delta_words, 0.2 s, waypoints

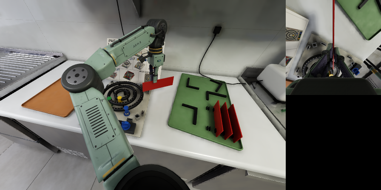R 65 343 497, 3 100 -9, 34 -10 -94, 3. Base. Head 11 43. Camera 487, 0 68 73, 100 0 0

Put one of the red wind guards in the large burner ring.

R left 90 away 60 tipnear 1 cw 16 close 3 B500500500 E499500
